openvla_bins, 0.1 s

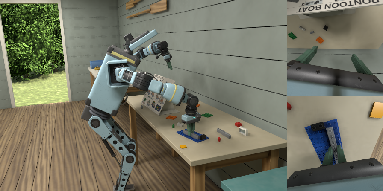R 288 228 1524, 5 97 25, -84 17 -51, 14. L 239 -249 2250, 35 91 23, -3 -23 97, 110. Base. Camera 615, -4 -97 -23

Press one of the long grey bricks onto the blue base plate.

128 132 129 128 128 128 0 128 128 128 128 128 128 255 128 128 128
